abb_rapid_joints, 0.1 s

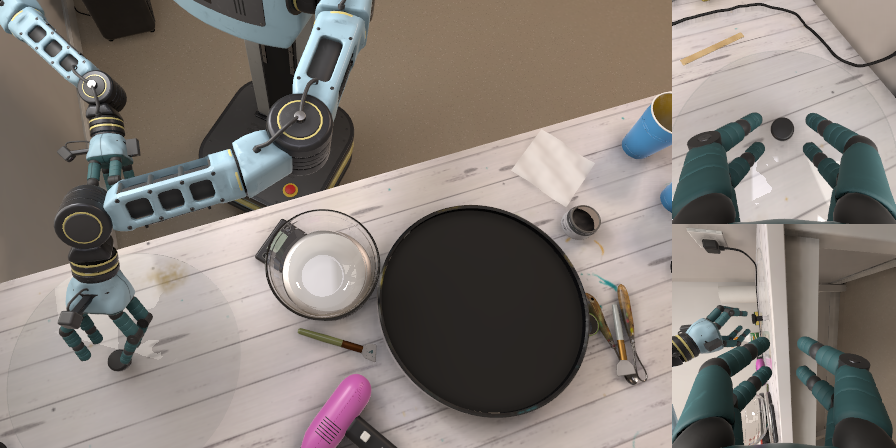R joints 58 47 -91 120 -20 -39 -93, 516 -8 3, 78 58 -26, -21 -15 -97, 28, tips 19 -22 131, 19 22 131, -19 22 131, -19 -22 131. L joints 89 18 -87 61 -132 75 -19, 719 161 71, 62 25 -74, 38 -92 0, 44, tips 18 30 131, 19 -30 131, -19 -30 131, -19 30 131. Torso joints 508. Camera 649 479 812, -33 -13 -93, -45 89 4
T_ROB_R: MoveAbsJ [58.2,47.1,-91.0,120.1,-19.7,-38.6,-92.8], vmax, fine, tool0;
T_ROB_R: g_MoveTo 27.8;
T_ROB_R: Set_thumb [18.6,-22.2,131.2];
T_ROB_R: Set_index [18.6,21.8,131.3];
T_ROB_R: Set_middle [-18.6,21.9,131.3];
T_ROB_R: Set_ring [-18.6,-21.8,131.3];
T_ROB_L: MoveAbsJ [88.6,17.9,-87.2,61.3,-131.6,74.9,-19.3], vmax, fine, tool0;
T_ROB_L: g_MoveTo 44.2;
T_ROB_L: Set_thumb [18.5,30.1,131.2];
T_ROB_L: Set_index [18.6,-30.4,131.0];
T_ROB_L: Set_middle [-18.6,-29.8,131.1];
T_ROB_L: Set_ring [-18.6,29.8,131.2];
Set_torso [507.6];

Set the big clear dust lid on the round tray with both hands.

T_ROB_R: MoveAbsJ [58.2,47.1,-91.0,120.1,-19.7,-38.6,-92.7], vmax, fine, tool0;
T_ROB_R: g_MoveTo 27.2;
T_ROB_R: Set_thumb [18.6,-21.7,131.3];
T_ROB_R: Set_middle [-18.6,21.8,131.4];
T_ROB_R: Set_ring [-18.6,-21.8,131.4];
T_ROB_L: MoveAbsJ [88.3,17.6,-87.3,60.3,-131.6,74.2,-19.7], vmax, fine, tool0;
T_ROB_L: Set_thumb [18.5,30.0,131.3];
T_ROB_L: Set_index [18.6,-30.4,130.9];
T_ROB_L: Set_middle [-18.6,-29.8,131.0];
T_ROB_L: Set_ring [-18.6,30.2,131.2];
